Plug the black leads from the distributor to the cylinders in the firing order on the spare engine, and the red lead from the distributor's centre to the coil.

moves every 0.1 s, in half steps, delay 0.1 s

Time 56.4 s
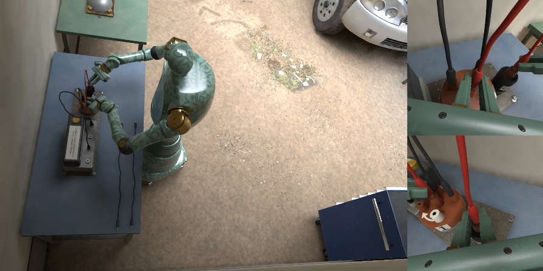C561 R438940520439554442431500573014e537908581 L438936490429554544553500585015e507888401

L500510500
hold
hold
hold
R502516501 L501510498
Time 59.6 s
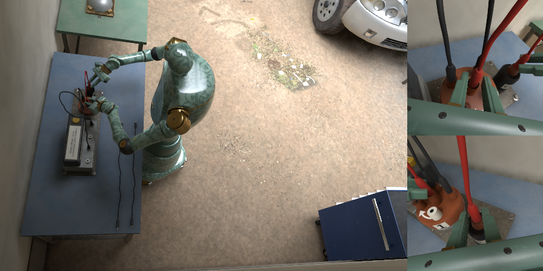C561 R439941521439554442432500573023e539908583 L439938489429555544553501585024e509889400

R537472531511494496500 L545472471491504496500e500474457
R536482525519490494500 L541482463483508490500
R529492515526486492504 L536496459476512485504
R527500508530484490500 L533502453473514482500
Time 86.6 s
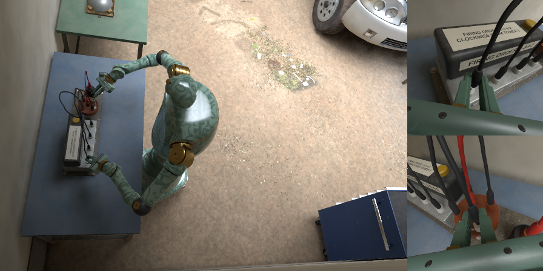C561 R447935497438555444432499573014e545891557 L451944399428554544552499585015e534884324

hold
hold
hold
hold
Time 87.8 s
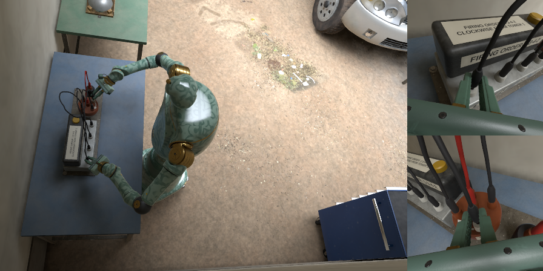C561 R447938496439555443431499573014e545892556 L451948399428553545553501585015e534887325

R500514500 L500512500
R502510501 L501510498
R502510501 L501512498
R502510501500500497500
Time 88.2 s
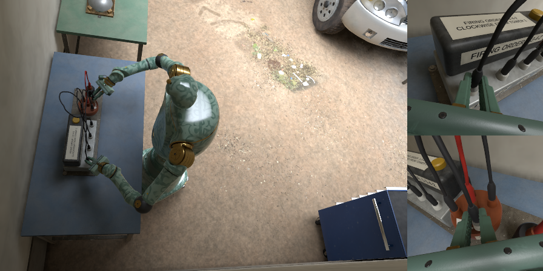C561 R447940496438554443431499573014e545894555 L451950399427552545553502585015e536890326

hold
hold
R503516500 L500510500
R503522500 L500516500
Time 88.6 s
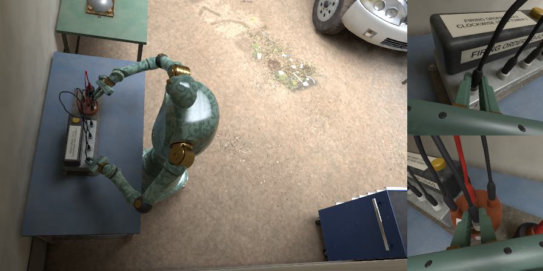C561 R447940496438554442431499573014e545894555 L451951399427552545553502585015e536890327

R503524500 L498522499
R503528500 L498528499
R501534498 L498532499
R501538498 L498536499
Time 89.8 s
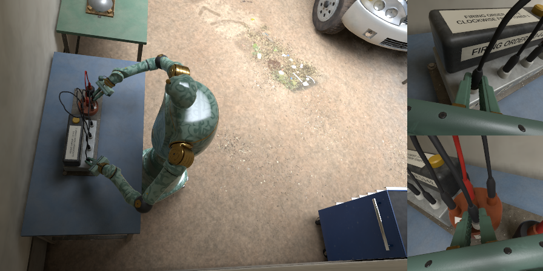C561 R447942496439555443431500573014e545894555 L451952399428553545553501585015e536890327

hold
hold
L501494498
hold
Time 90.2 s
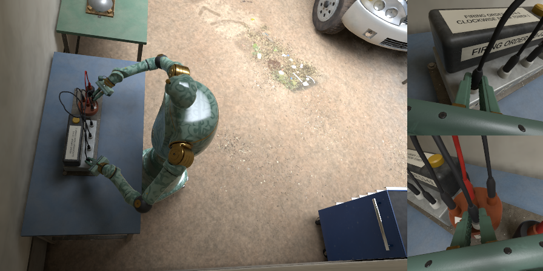C561 R447942496439555443431500573014e545894555 L451952399428553544553501585015e536890327

hold
R503498500 L501496498
R503500500500500500510 L501500498500500503510
R503500500500500500509 L501500498502500501509
L503502500500500500500
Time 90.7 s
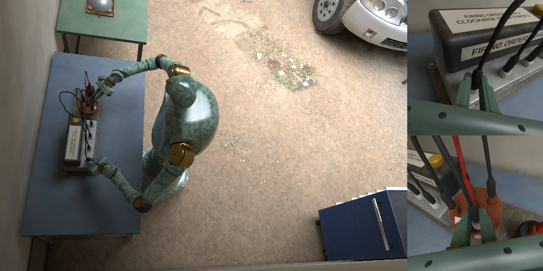C561 R447942496439555443431500573024e545894554 L451952399427552545553502585024e536890327

hold
hold
hold
hold
hold
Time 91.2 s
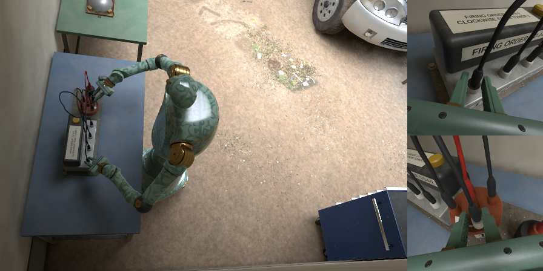C561 R447942496439555443431500573023e545894554 L451952399427552545553502585024e536891327

R508492509 L509494494
R518484519 L522484487
R534472531 L541472476e525474464
R547462543500500500505 L557462468500500500505
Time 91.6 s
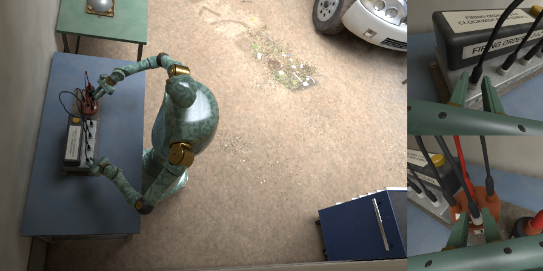C561 R451939500439555443431500573023e549890559 L456949396427553544553502585024e539888322

R557458553 L567458461
R562460557499500502513 L573460457500500500513
R562466557 L573466457
R556476552 L565474461
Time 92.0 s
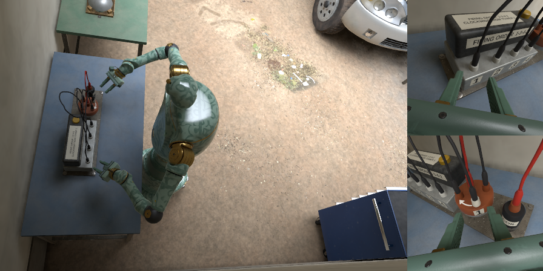C561 R462931511439555443432500573041e558879567 L469942388427553544553502585042e548881314

R541486539500498500500 L547484471
R526494525 L532492481
R513498512 L514498491
R504500505
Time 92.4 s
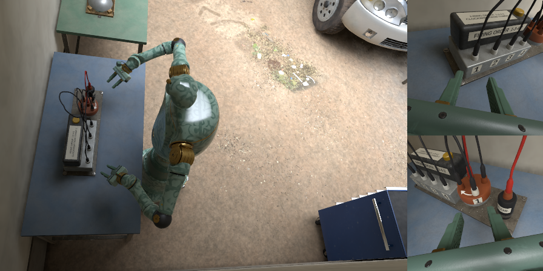C561 R471929518439555443431500572041e566870572 L478939382427553544553502585042e559876308

hold
hold
hold
hold
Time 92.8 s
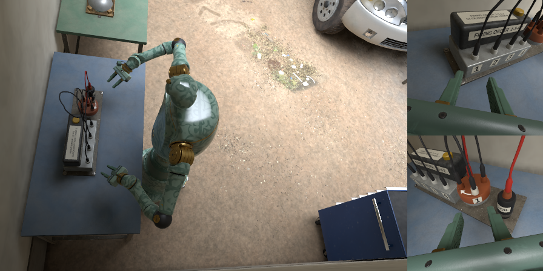C561 R471929519439555442431499572041e567870572 L478939382427552544553502585042e559875307

hold
hold
hold
hold
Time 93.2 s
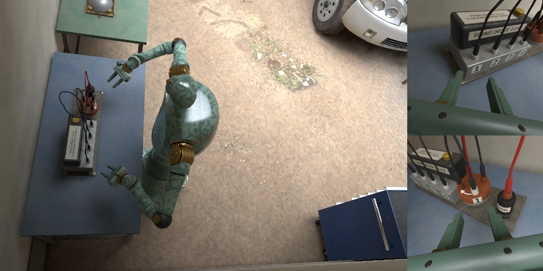C561 R471929519439555443431499572041e567870572 L478939382427553544553502585042e559875307

hold
hold
hold
hold
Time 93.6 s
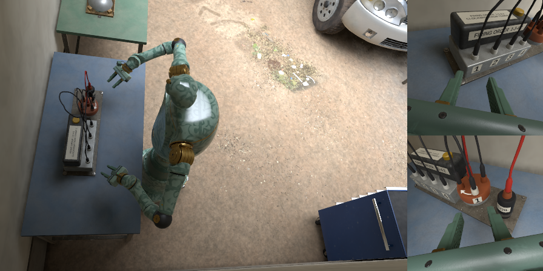C561 R471929519439555443431499572041e567870572 L478939382427553544553502585042e559875307

done
